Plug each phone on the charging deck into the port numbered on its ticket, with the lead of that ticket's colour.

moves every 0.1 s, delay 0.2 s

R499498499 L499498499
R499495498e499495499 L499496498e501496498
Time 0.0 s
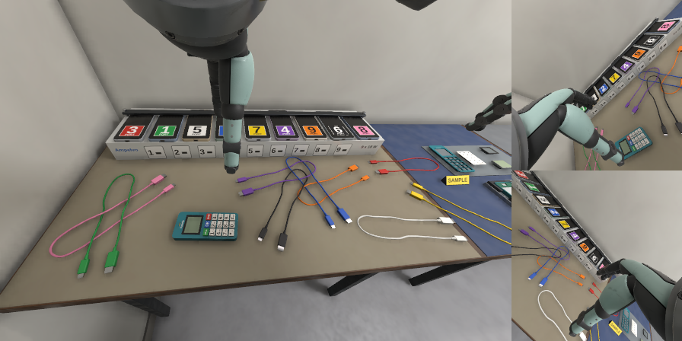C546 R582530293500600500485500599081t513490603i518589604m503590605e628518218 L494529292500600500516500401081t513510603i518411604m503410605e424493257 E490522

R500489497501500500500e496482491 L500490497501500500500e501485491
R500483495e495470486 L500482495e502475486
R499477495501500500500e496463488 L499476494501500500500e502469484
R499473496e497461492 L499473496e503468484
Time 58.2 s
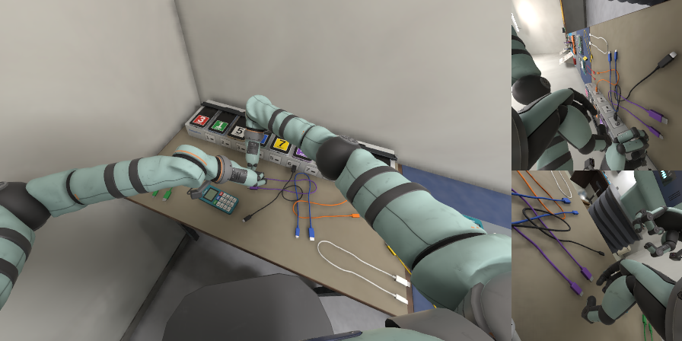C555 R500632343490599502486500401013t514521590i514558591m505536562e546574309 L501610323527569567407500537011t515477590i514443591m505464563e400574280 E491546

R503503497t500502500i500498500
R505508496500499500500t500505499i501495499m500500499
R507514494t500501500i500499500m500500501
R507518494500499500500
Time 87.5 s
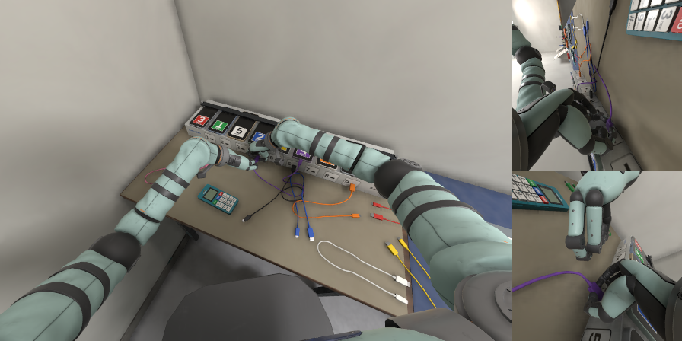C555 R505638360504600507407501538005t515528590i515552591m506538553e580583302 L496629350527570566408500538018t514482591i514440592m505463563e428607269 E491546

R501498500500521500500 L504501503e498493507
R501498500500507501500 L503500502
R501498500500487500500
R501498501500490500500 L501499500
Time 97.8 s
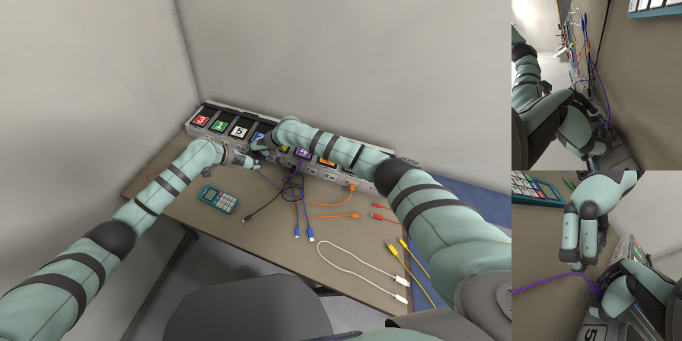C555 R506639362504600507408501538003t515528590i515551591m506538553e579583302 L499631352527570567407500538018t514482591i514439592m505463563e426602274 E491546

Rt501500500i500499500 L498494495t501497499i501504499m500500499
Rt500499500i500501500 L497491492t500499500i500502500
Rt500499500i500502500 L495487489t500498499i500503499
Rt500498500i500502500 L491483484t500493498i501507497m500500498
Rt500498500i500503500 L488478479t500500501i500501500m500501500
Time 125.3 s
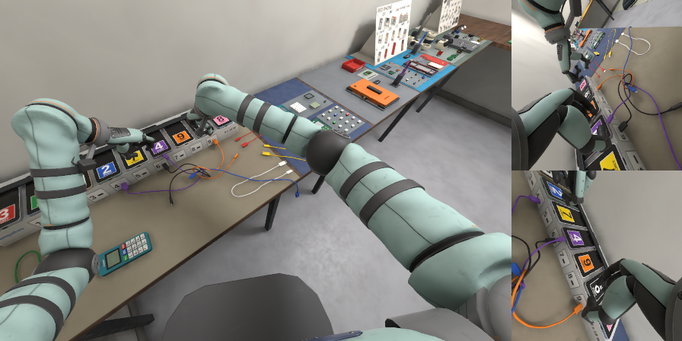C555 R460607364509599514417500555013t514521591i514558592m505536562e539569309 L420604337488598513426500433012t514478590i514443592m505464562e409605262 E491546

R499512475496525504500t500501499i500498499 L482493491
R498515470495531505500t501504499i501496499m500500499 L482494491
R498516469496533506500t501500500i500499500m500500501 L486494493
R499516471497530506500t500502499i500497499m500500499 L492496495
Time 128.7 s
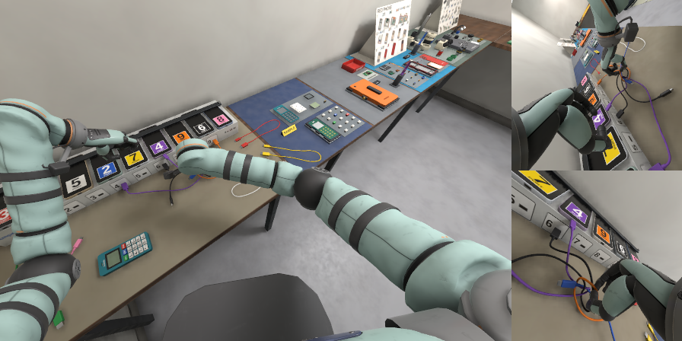C555 R457630342500600500476500597000t514532591i516544592m505536560e535588299 L411602334488598513426500433012t514478590i514443592m505464562e403603258 E491546

R498494496m500500497
R499496497500499500500
R500497498m500500497
hold
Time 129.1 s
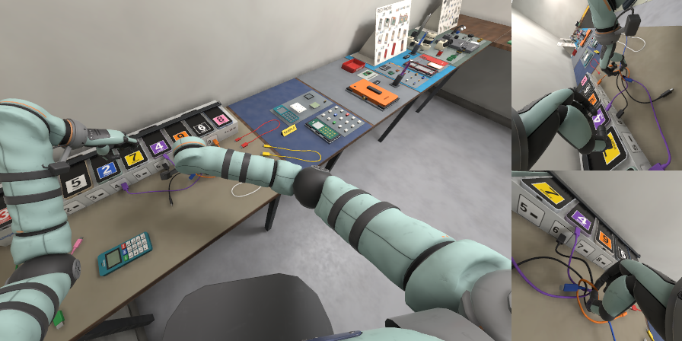C555 R455628341500600500472500596000t514532591i516544592m505536557e534587299 L411602334488598513426500433012t514478590i514443592m505464562e403603258 E491546

Rm500500498
Rm500501498
Rt501509495
hold
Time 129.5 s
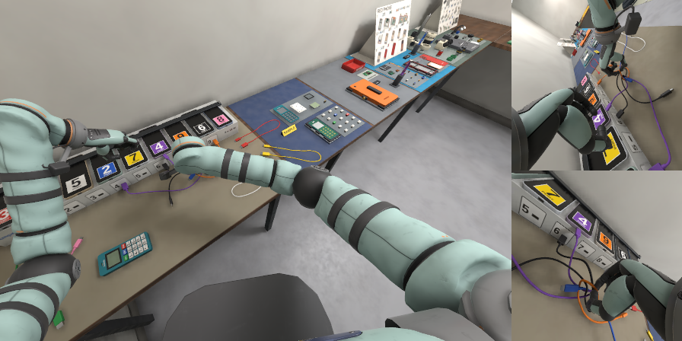C555 R455627341500600500471500596000t514532591i516544592m505536554e534587299 L411602334488598513426500433012t514478590i514443592m505464562e403603258 E491546

hold
hold
hold
hold
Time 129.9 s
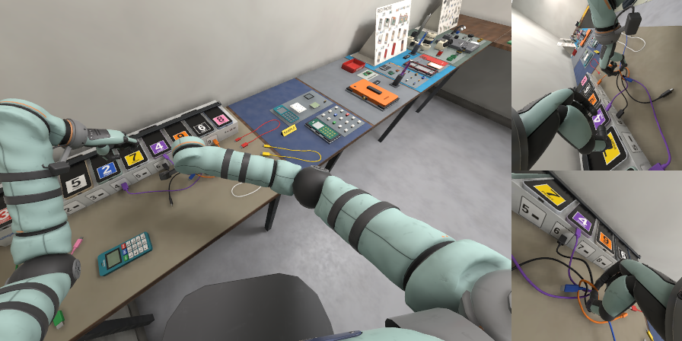C555 R455627341500600500471500596000t515532591i516544592m505537553e534587299 L411602334488598513426500433012t514478590i514443592m505464562e403603258 E491546

hold
R499499497
R496499494
R493499490
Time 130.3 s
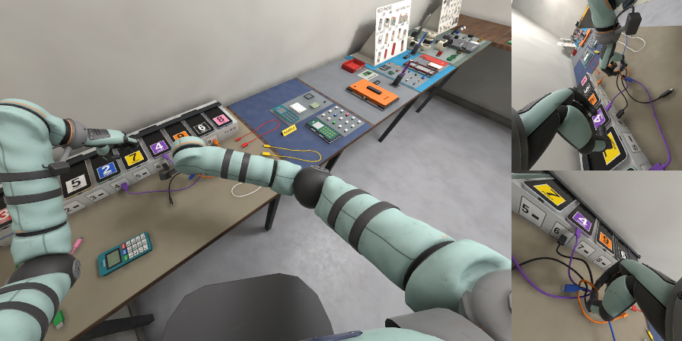C555 R455627341500600500471500596000t515532591i516544592m505537553e534587299 L411602334488598513426500433012t514478590i514443592m505464562e403603258 E491546

R491500487
R490501486
R489501486
R490503487
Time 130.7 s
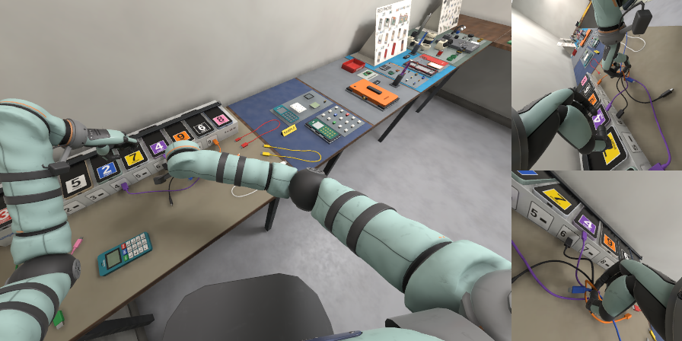C555 R452628337501600500471500596000t514532591i516544592m505537553e532587298 L411602334488598513426500433012t514478590i514443592m505464562e403603258 E491546

R492505487e493499497
R493507488500499501500e495496501
R493509490e495493502
R494509491e493492502
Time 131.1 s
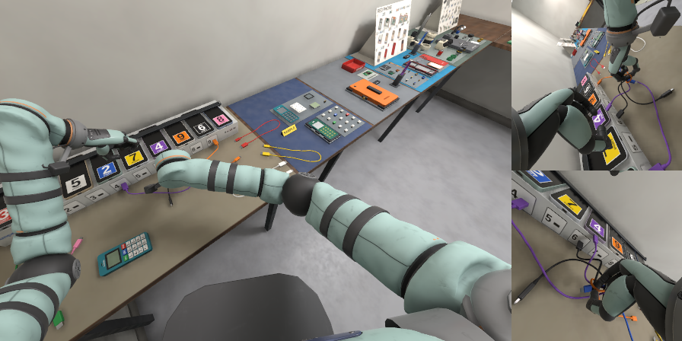C555 R447630332501600500472500596000t514532591i516543592m505537553e528588295 L411602334488598513426500433012t514478590i514443592m505464562e403603258 E491546

R495509490e493492501
R496507492e494493501
R497504494e495494501
hold
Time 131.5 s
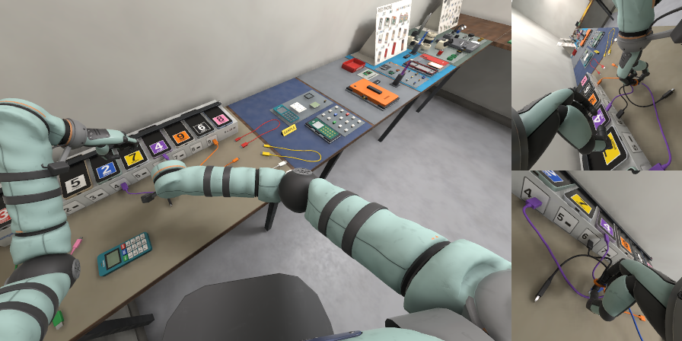C555 R444635328500600500471500596000t514532591i516544592m505537553e526585296 L411602334488598513426500433012t514478590i514443592m505464562e402603258 E491546

hold
hold
hold
hold
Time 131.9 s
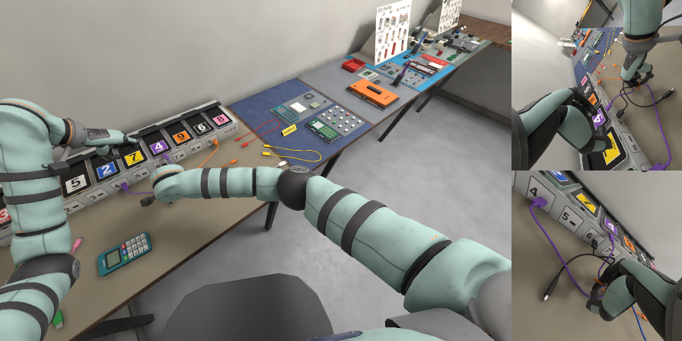C555 R443637327500600500471500596000t514532591i516543592m505538553e525584296 L411602334488598513426500433012t514478590i514443592m505464562e403603258 E491546

R501498495
R501498492e499496502
R502497488e500493504
R502497484e500496503
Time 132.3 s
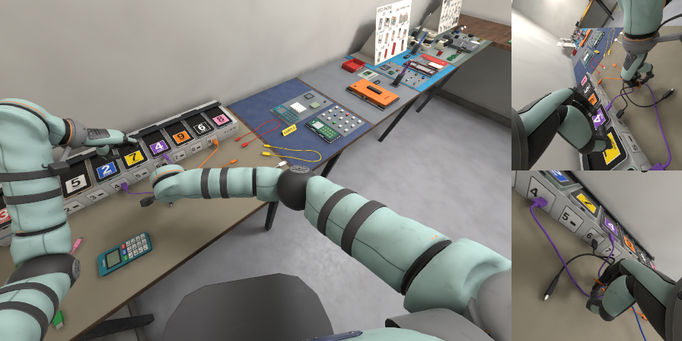C555 R443637327500600500471500596000t514532591i516543592m505538553e525584296 L411602334488598513426500433012t514478590i514443592m505464562e402603258 E491546

R502497481
R502496481
R502496481
R502497482
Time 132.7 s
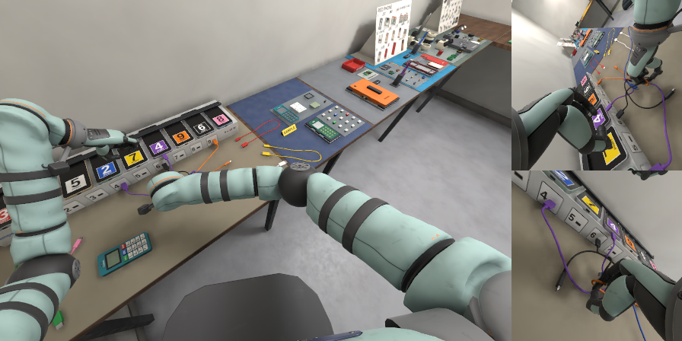C555 R444636321500600500471500596000t514532591i516544592m505538553e526583298 L411602333488598513426500433012t514478590i514443592m505464562e402603258 E491546

R502497484m500500499
R501497487
hold
hold
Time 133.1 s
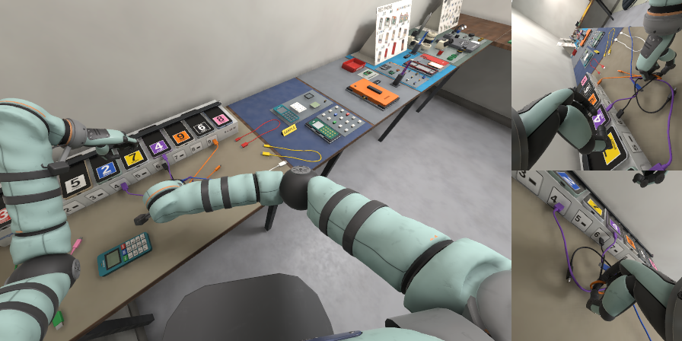C555 R445636315500600500471500596000t514533591i516544592m505538553e526585296 L411602333488598513426500433012t514478590i514443592m505464562e402603258 E491546

hold
hold
R499499492e496496500
R496502490e493494500
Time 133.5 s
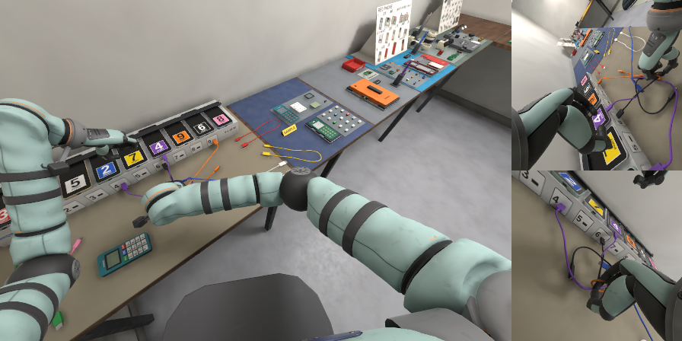C555 R445636314500600500471500596000t514533591i516545592m506538553e526585296 L411602333488598513426500433012t514478590i514443592m505464562e403603258 E491546

R494504487e490493499
R492505484e487492497
R493504484e488492497
R495502486e491495497
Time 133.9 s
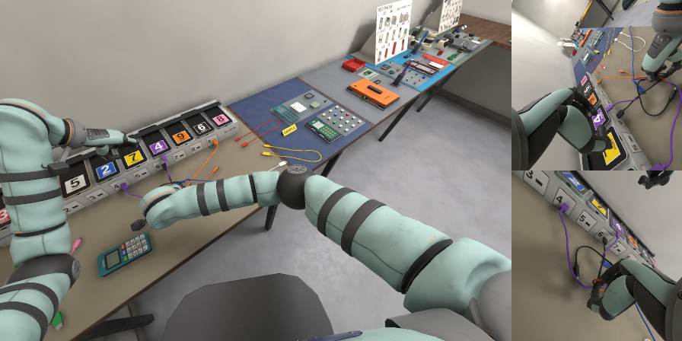C555 R443637312500600500472500596000t514534590i516546592m506538553e524583296 L411602333488599513426500433012t514478590i514443592m505464562e402603257 E491546

R497500488e494498498
Rt501503498
hold
hold
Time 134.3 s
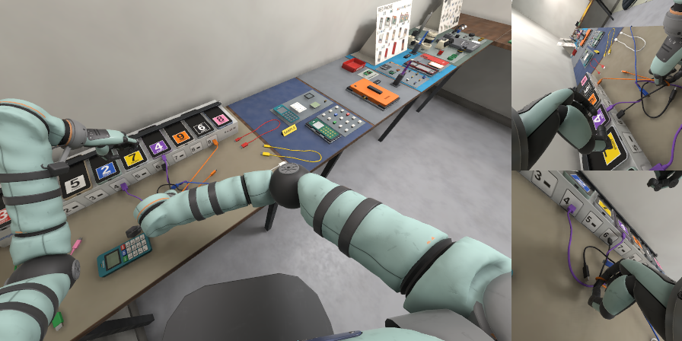C555 R441640309500600500472500596000t515538588i515549593m506538552e521580295 L411602333488599513426500433012t514478590i514443592m505464562e403603257 E491546

hold
hold
R500498492t500499500i502487493m500500501
Rt500492503i501496496m500499504
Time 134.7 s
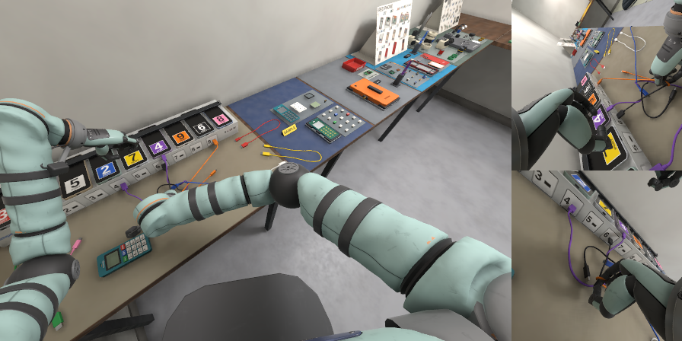C555 R441640309500600500472500596000t515540587i515549594m505538552e520580295 L411602333488598513426500433012t514478590i514443592m505464562e402603257 E491546

Rt499485503i499505498m500498507
Rt499483504i496508498m500500505
Ri497506498m500500505
Rt500493501m500500504
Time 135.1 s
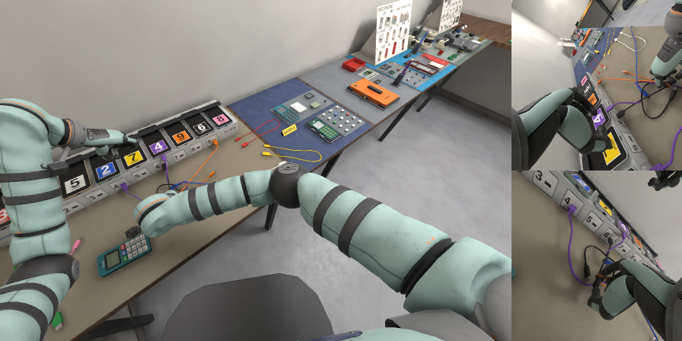C555 R441640309500600499472501596000t515534589i516553593m505537556e520580295 L411602333488598513426500433012t514478590i514443592m505464562e402603257 E491546

Rm500500504
Rt500499499
Ri500497499
hold
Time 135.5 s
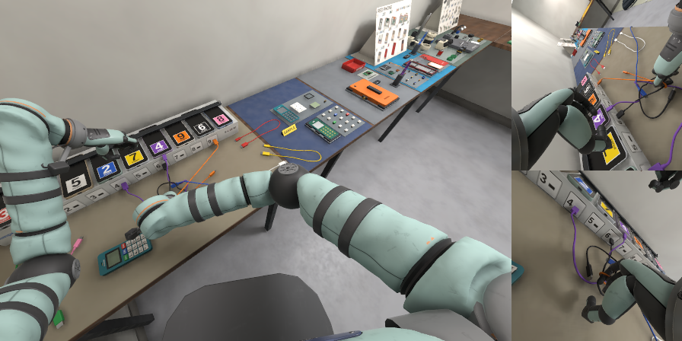C555 R440640309500600500471500596015t514521591i514561592m505536562e520580296 L411602334488598513426500433012t514478590i514443592m505464562e403603258 E491546

Ri500496499
Ri500496499e498495501
R500496501i500495499
R499494503e496489503
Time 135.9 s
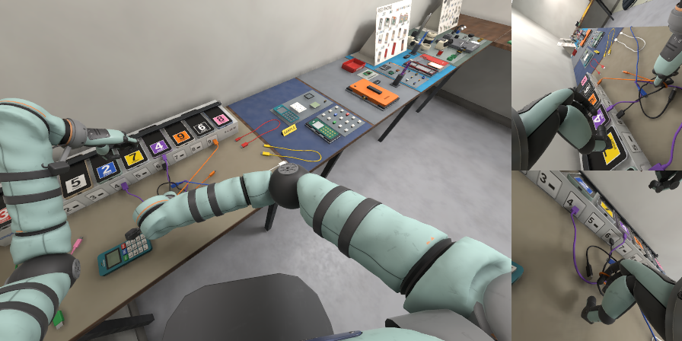C555 R440640309500600500471500596015t514521590i514560591m505537562e520580296 L411602334488598513426500433012t514478590i514443592m505464562e403603258 E491546

R498492505i500495499m499500500e496488504
R498490508
R498488510i500496500
R500485511500499500500i500498500m500501501e499483506
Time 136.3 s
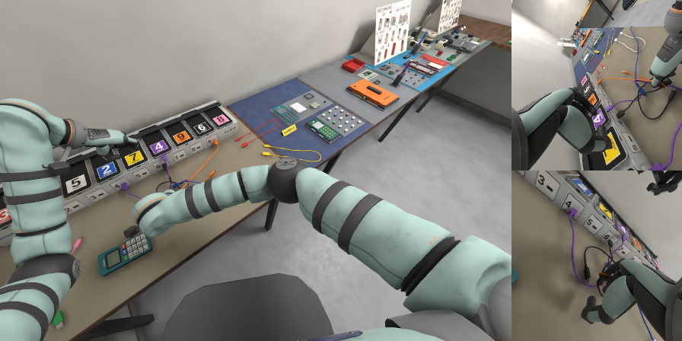C555 R440638310500600500471500596013t514521590i514558591m505536562e519576297 L411602334488598513426500433012t514478590i514443592m505464562e403603258 E491546

R502483513500497500500e501478509
R503480515500496500500e505482510
R504479516500496500500
R504479517500496500500i499499500
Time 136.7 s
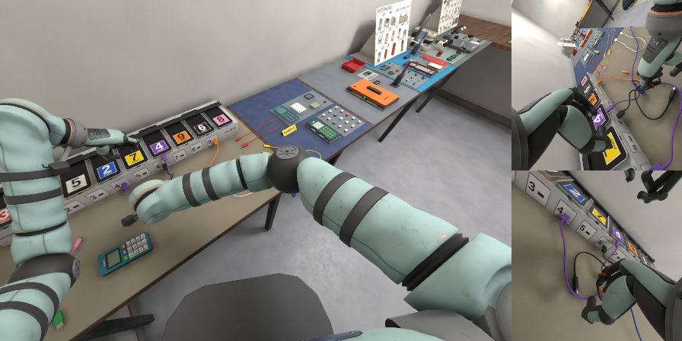C555 R439633316500600500469500595012t514521590i514557591m505536562e519570300 L411602334488598513426500433012t514478590i514443592m505464562e403603259 E491546

R505480520501494499500m500502502
R507481524502491498500
R507482528502489497500i499499500
R508483532502488496500
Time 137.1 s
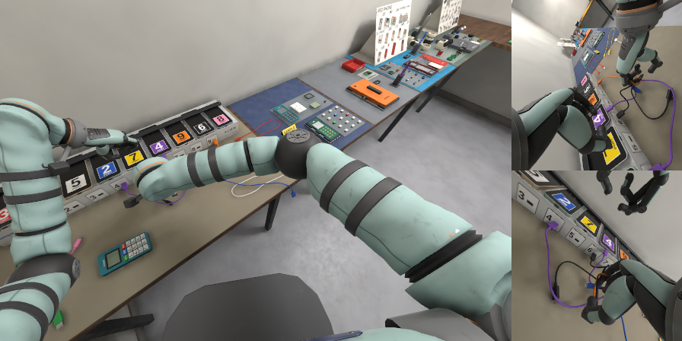C555 R441624324501600501462500593013t514521590i514557591m505536562e523564304 L411602334488598513426500433012t514478590i514443592m505464562e403603258 E491546

R509483534503487495500
R509483533503486496500
R509483533504486496500
R509483533504486496500
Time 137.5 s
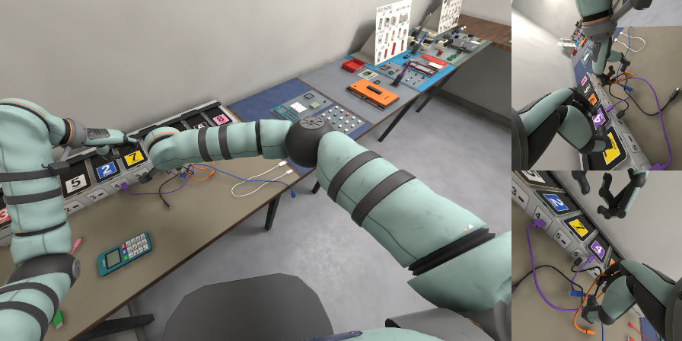C555 R444617337507600504446500584014t514521590i514558592m505537562e527560307 L411602334488598513426500433012t514478590i514443592m505464562e403603258 E491546

R508485528503488497500
R506489520503492498500
R504493511502495499500i500497499
hold
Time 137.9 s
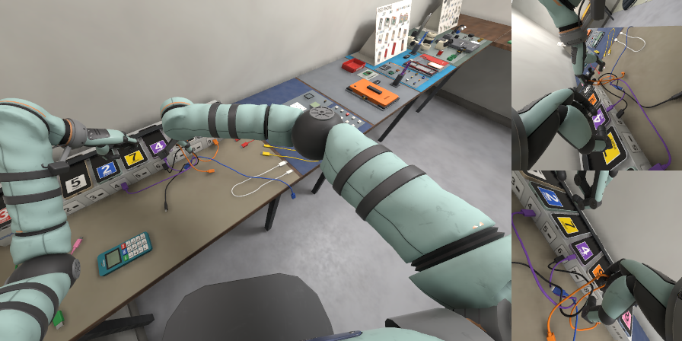C555 R447611352511599510430500571014t514521590i514558592m505537563e530557309 L411602334488598513426500433012t514478590i514443592m505464562e403603258 E491546

R502498500
hold
hold
R503501494
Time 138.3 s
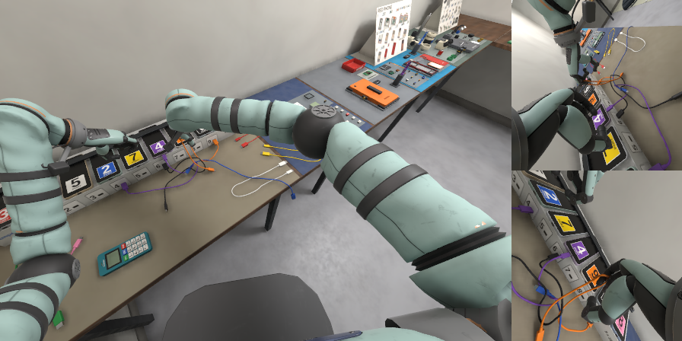C555 R448609355511599512427500568014t514521590i514558592m505537563e530556309 L411602334488598513426500433012t514478590i514443592m505464562e403603258 E491546

R506503489499500501500m501501501e508500503
R511507482497500503500e517502506
R514510476495500504500
R516512472494500505500
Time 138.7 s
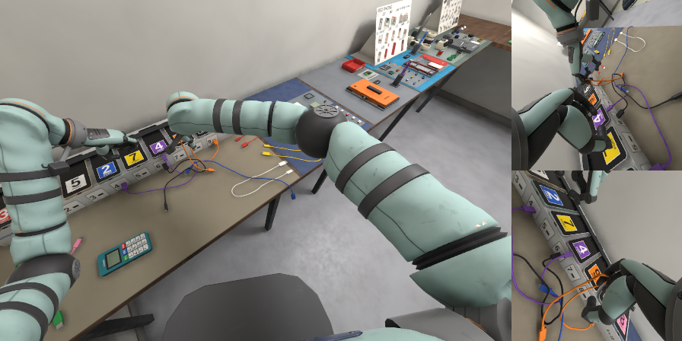C555 R449610353511599512427500568014t514521590i514558592m505537563e532556310 L411602334488598513426500433012t514478590i514443592m505464562e403603258 E491546

R517513471494500505500m499500501
R516514472495500504500
R515515474496500503500m499500500
R513516476497500502500i500499500
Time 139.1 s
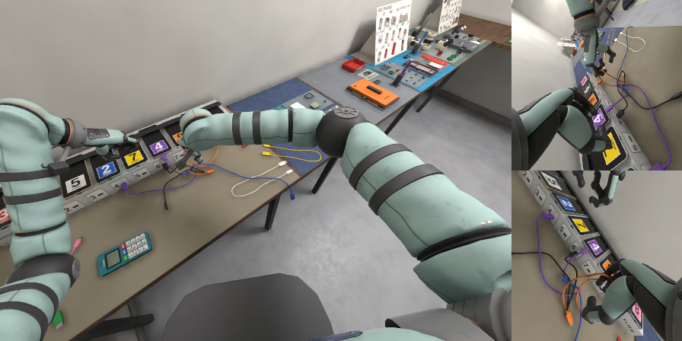C555 R455616342504600505427499568013t514521590i514557591m506537563e543560312 L411602334488598513426500433012t514478590i514443592m505464562e402603258 E491546

R511517479498500501500
R509517482i499500500
R509518482i499501500
R509519482
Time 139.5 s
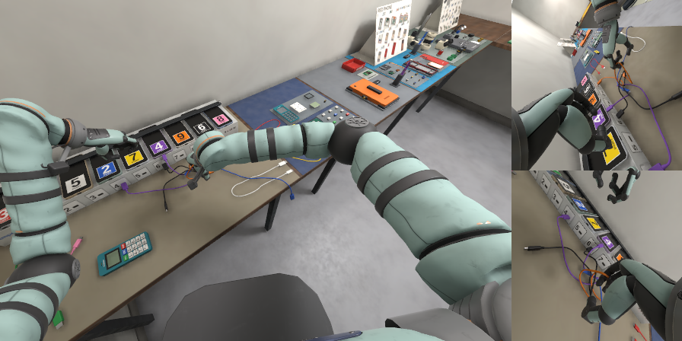C555 R460624331500600501427500568013t514521590i514556591m505537563e550566312 L411602334488598513426500433012t514478590i514443592m505464562e402603258 E491546

R509518482
R508517483i499501500
R508516485e504510496
R506511488i499501500m500499499
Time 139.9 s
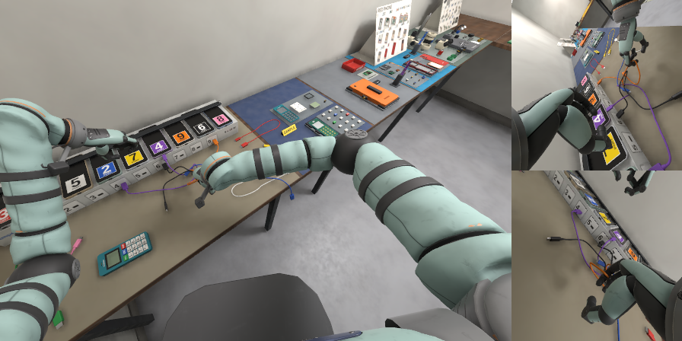C555 R463632324500600500427500568013t514521590i514557591m505537563e553572310 L411602334488598513426500433012t514478590i514443592m505464562e402603258 E491546

R504506492
R502503495i499501500
hold
Ri499502500
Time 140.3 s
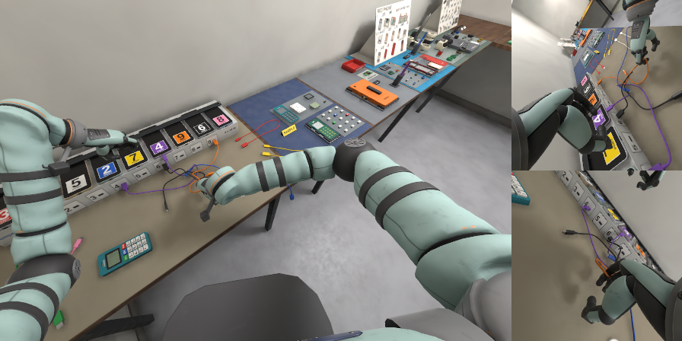C555 R466638319500600500427500568013t514521590i514557591m505537563e555576309 L411602334488598513426500433012t514478590i514443592m505464562e402604258 E491546

hold
R501498500500500501500t500497500i499504500m499500500
Rt499491501i498510500
Rt498487502i497517502
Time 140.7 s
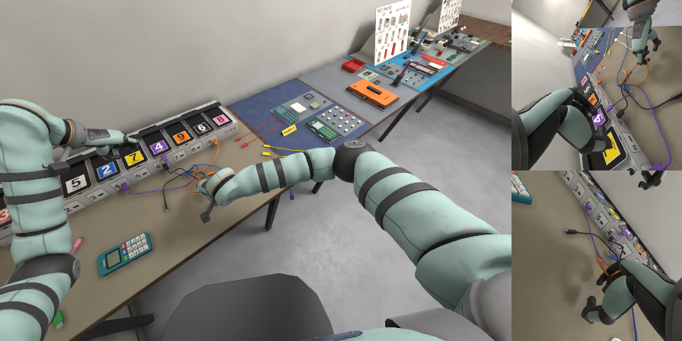C555 R466639319500600500427500568014t514521590i514559591m505536562e555576309 L411602334488598513426500433012t514478590i514443592m505464562e403603258 E491546

R501499499t499484508i498524507
Rt499487509i499514508
Ri501505507m501500500
Ri501497503
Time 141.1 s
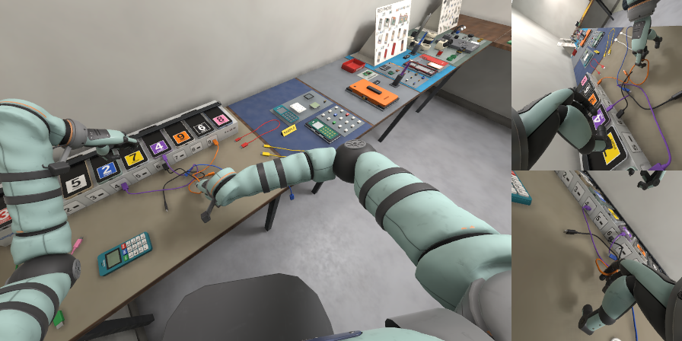C555 R466639319500600500427500568038t513507595i511579597m504536562e555577309 L411602334488598513426500433012t514478590i514443592m505464562e402603258 E491546

hold
Ri500498501
hold
Rt500499500i500499500
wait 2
